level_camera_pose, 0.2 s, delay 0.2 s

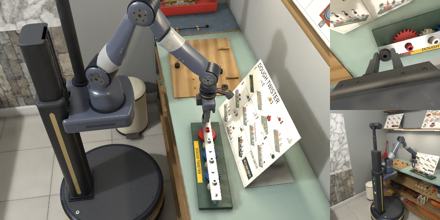R 148 1080 1032, 0 100 0, 4 0 -100, 31. Base. Camera 1162, -1 71 70, 100 2 0
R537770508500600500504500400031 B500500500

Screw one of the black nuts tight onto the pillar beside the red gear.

R537770508500600500504500400024
